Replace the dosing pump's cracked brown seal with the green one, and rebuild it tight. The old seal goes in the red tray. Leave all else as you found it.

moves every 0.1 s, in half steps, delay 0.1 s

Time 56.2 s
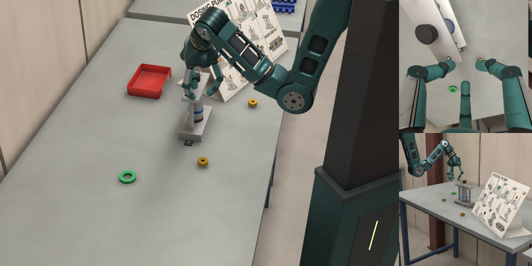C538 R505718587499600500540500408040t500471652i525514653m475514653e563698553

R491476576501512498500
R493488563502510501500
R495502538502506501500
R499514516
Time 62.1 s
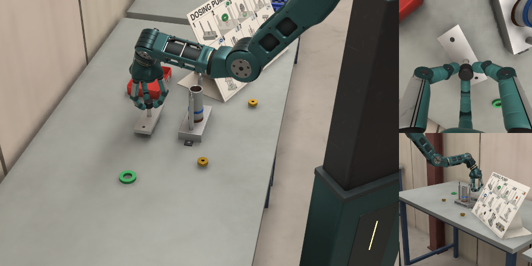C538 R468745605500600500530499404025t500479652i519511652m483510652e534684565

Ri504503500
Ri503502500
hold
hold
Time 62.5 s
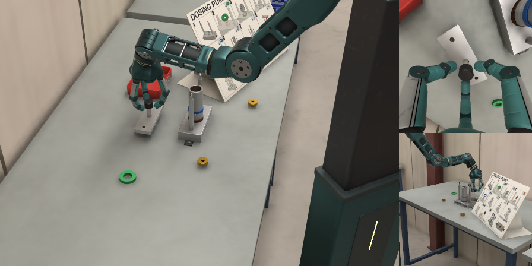C538 R468745605500600500530499404036t500474652i523513652m477513652e534684565

hold
R503486499t500493500i505503500m495503500
R510470500t500488500i510506500m490506500
R529450501
R548436501
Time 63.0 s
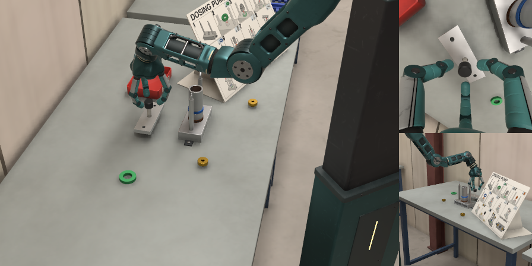C538 R469741605500600500530500404051t500466652i529517652m471517652e535685564

R563434500
R574440498
R579454499
R578470500
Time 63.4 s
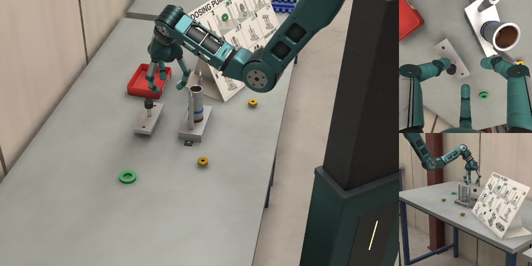C538 R484727605499600500530500404059t500462652i533519652m467519652e545690563

R575484501
R570494500
R554498499
R534502500
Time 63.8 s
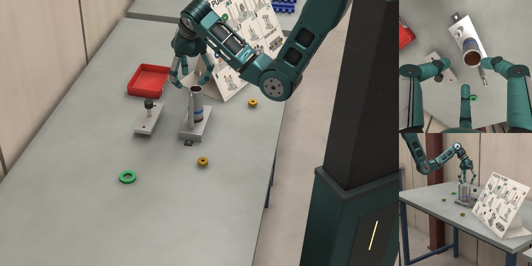C538 R499724605500600500530500404059t500462652i533519652m467519652e556695560

R516510501
R504522501
R500544500
R500562500
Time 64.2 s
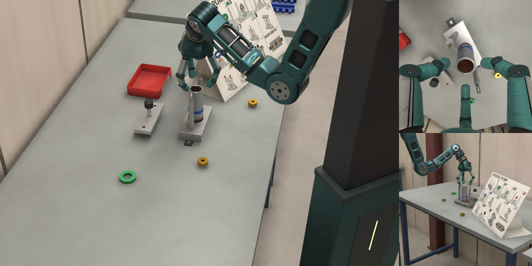C538 R503727605500600500530499404059t500462652i533519652m467519652e560696559

R500576500
R500584500
R500576500
R500560500
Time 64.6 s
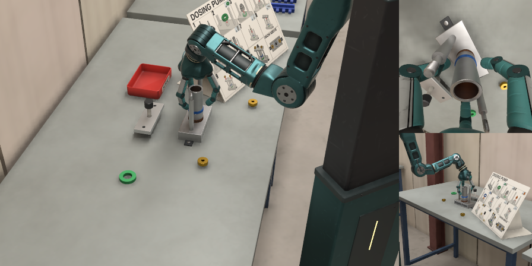C538 R503744605501600499530499405059t500462652i533519652m467519652e563697557

R500542500
R501528498
R501512498
R500502500
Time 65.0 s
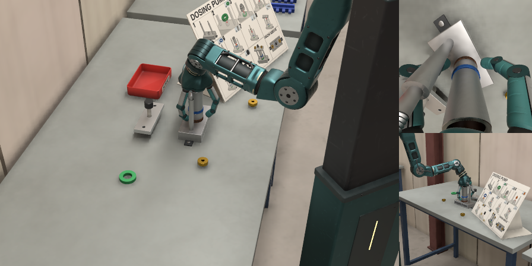C538 R503753605501600499530499404059t500462652i533519652m467519652e565698556

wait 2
Rt500504500i496498500m504498500
hold
Rt500504500i496498500m504498500
Rt500504500i496498500m504498500
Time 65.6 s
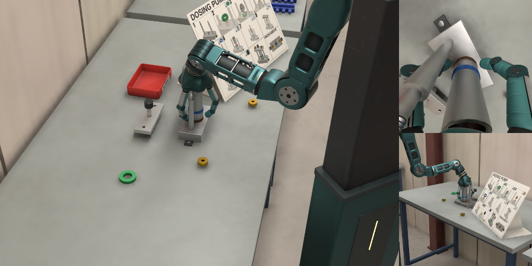C538 R503753605500600500530499404054t500465652i531518652m469518652e565698556

Rt500504500i496498500m504498500
Rt500504500i496498500m504498500
Rt500504500i496498500m504498500
Rt500504500i496498500m504498500
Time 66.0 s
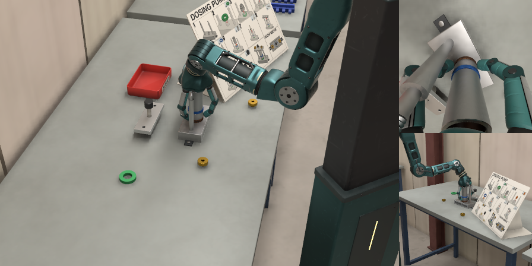C538 R503753605500600500530499404046t500469652i527516652m473516652e565698556

Rt500504500i501500500m504498500
Rt500502499i495497498m505497498
Rt500508497i487493495m513493495
Rt500514494i479488490m520489490
R500494500t500515494i479488490m520489490
R500480500502500501500
R499458502
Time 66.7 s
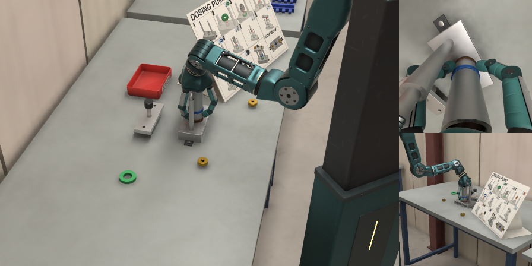C538 R503752605500600499530499404038t500472652i524514652m477514652e565698556

R500436500
R500414500
R498402499
R503408499
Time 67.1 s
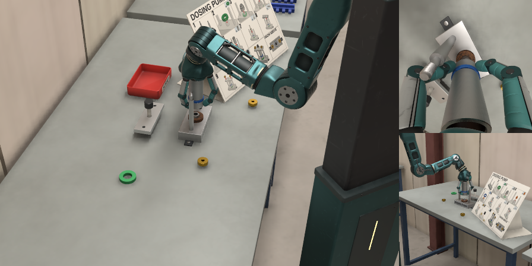C538 R503740605500600500530500404038t500473652i524514652m477514652e564698556

R512422501
R524442504
R540462506
R549484507
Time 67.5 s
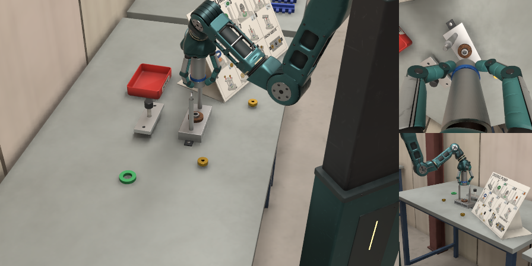C538 R505724605500600500530501405038t500473652i524514652m477514652e561697558

R551504507
R551524507
R551544507
R551564507
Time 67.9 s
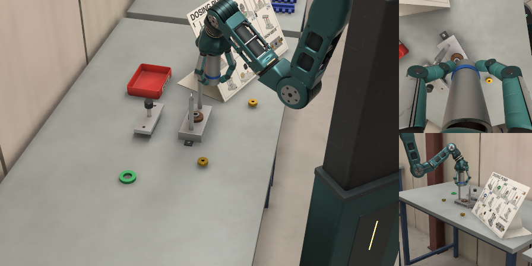C538 R516725607500600500530500404038t500473652i524514652m477514652e568698556

R553578505
R553586505
R550590505
R543584505
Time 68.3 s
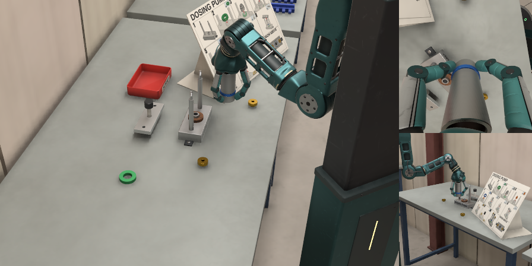C538 R527742608500600500530500405038t500473652i524514652m477514652e579700548

R529572503
R516558501
R504540501
R501524498
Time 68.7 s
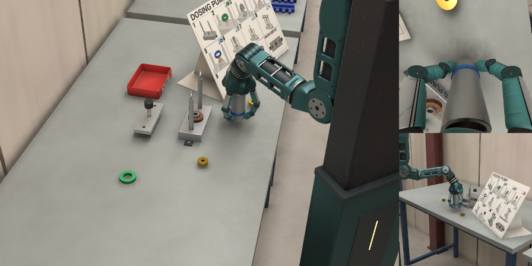C538 R534759609500600500530500404038t500473652i524514652m477514652e584700543

R500512500
R500504500
R501500498500502500500
R501500498
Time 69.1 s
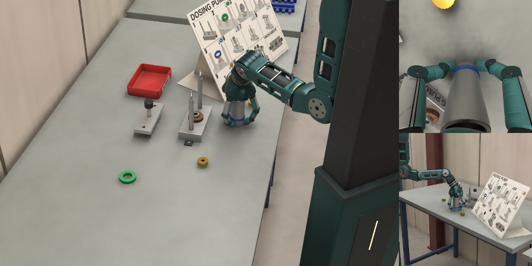C538 R534763609500600500530500404038t500473652i524514652m477514652e584700543

hold
hold
R501504498t500507497i490494496m510494496
Rt500501500i499500500m501500500
Rt500499500i501500500m499500500
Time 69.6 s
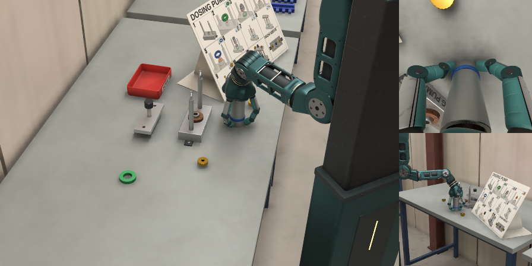C538 R534763609500600500529500404039t500472652i524514652m476514652e584700543

Rt500499500i501501500m499501500
Rt500498500i502501500m498501500
Rt500498500i502501500m498501500
R500500500t500491500i508504500m491505500
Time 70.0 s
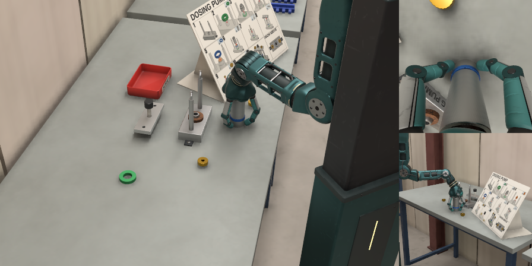C538 R534763609500600500529500404043t500470652i526515652m475515652e584700543

Rt500492500i509505500m490506500
Ri509505500m490506500
Ri504503500m493504500
hold
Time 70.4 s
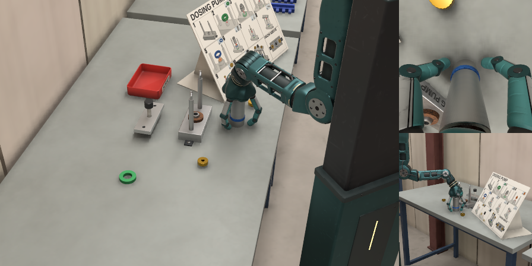C538 R534763609500600500529500404062t500462652i535520652m465520652e584700543

hold
Rm502499500
Rm504498500
Ri499499500
R500492500
